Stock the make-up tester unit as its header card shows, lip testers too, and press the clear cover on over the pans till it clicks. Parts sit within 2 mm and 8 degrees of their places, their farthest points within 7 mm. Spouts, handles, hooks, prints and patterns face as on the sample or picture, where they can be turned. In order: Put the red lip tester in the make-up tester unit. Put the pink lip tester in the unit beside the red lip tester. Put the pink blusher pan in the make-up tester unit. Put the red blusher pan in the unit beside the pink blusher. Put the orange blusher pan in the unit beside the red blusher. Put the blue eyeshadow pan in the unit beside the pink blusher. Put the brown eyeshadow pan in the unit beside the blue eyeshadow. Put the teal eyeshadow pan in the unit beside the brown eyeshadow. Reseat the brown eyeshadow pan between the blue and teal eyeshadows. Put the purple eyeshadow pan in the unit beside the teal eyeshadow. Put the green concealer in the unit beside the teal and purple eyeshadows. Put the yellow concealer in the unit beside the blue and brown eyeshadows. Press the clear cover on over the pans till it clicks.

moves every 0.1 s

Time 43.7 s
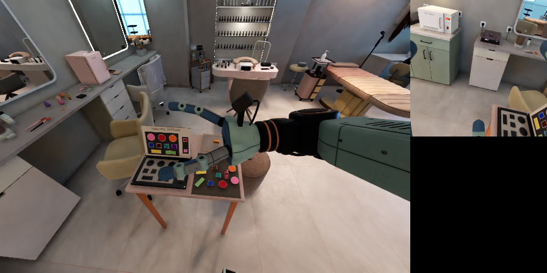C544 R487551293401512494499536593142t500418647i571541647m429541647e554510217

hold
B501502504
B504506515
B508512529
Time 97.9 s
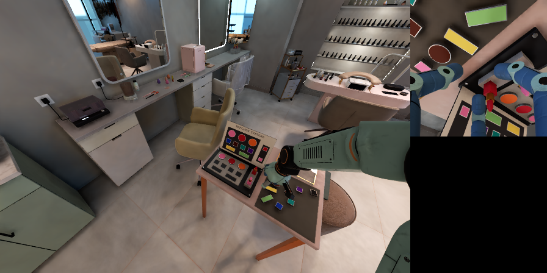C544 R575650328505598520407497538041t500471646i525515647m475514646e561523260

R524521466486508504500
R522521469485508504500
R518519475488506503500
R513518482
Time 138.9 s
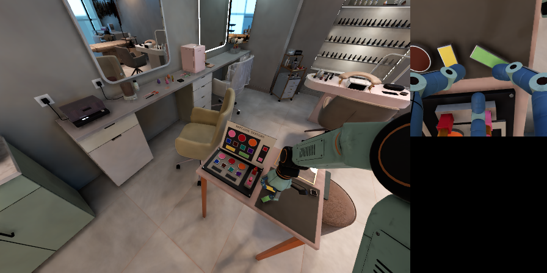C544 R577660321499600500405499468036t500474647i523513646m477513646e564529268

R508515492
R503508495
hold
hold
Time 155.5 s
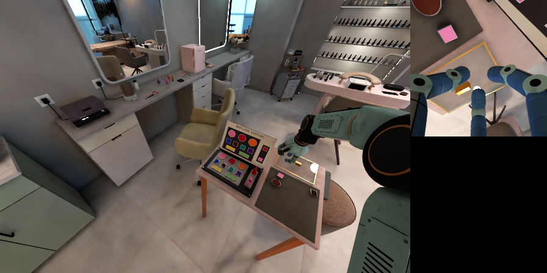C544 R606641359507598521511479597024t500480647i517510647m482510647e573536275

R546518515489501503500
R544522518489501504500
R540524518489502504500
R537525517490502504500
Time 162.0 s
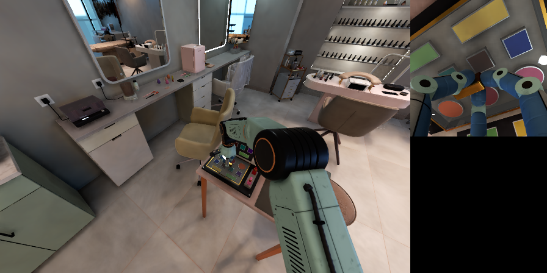C544 R530663366506600498509502600008t500486645i509505644m489507646e541556294

R500510500
R500513500i478486484
R500516500t500524486i474485479m530483476
hold
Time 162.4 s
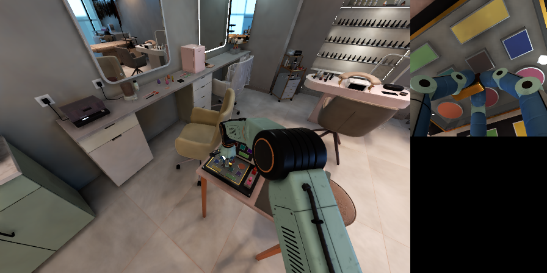C544 R530664366506600498509501600008t500486645i509505643m489506645e540557295

R501515500
hold
hold
R501509500
R501504500
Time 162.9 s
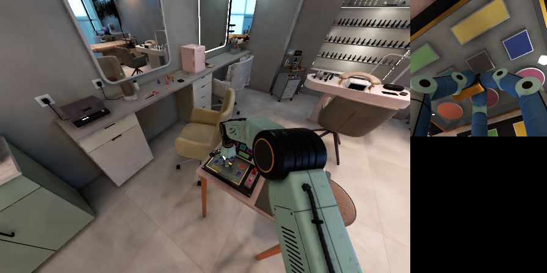C544 R530663366506600497509502600007t500487645i508505643m490508645e541556295

R501500500
R501497500
R501497500
R501497500
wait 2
R501499500t500512494i486492491m516490490
Rt500500499i499500500m501500500
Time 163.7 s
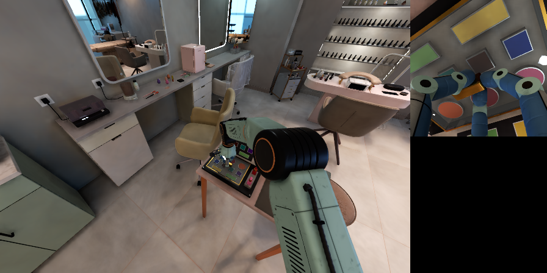C544 R530663365506600497509502600008t500486646i509506644m490508646e541556294

R501500500t500498500i502501500m498501500
R501500500t500496500i503502500m497502500
R501499500
R500496500
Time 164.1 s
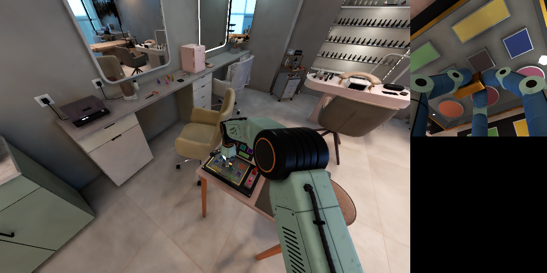C544 R530663365506600497509502600016t500482646i512508644m487510646e541556294

R500488500
R500477500501500501500t500495500i505503500m494503500
R501465498505500502500t500482500i517510501m483508500
R502457494510500503500t500477501i523513502m478511500
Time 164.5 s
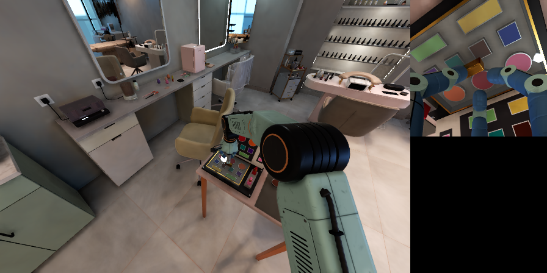C544 R530651365504600503509497600035t500472646i520512645m478514646e542549290

R505455485513500504500
R509460476513500504500i512506501
R514470467513500504500m495502500
R516482463512500504500
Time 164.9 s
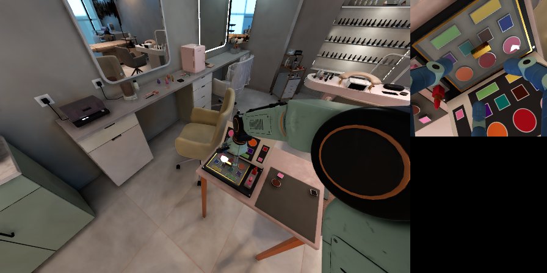C544 R535635354498597523510477597066t500458647i536521646m464521646e547529271

R514486468507500502500t500499500
R509488478
R504493490
hold
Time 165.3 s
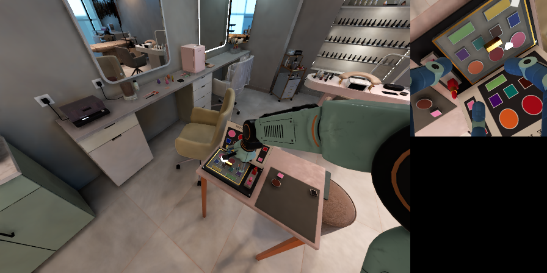C544 R538631346497596527510473596067t500458647i536521646m463521646e550521259

hold
R500500500500500500500
R500500500
hold
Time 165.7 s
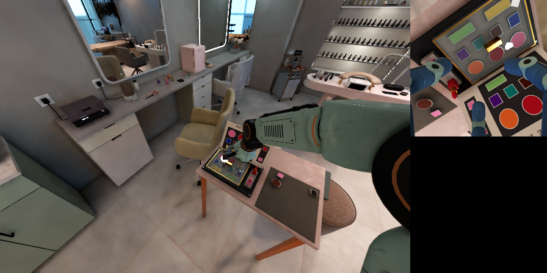C544 R538631346497596527510473596067t500458647i536521646m463521646e550521259

hold
hold
hold
hold
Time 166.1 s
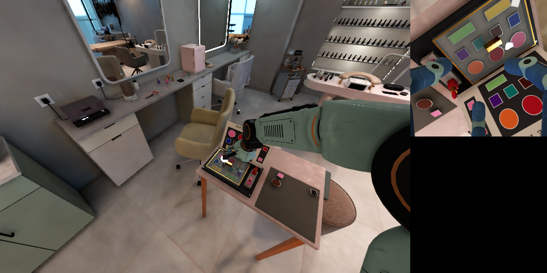C544 R538631346497596527510473596067t500458647i536521646m463521646e550521259

hold
hold
hold
hold
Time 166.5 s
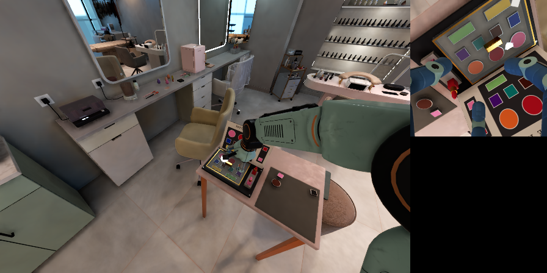C544 R538631346497596527510473596067t500458647i536521646m463521646e550521259

done
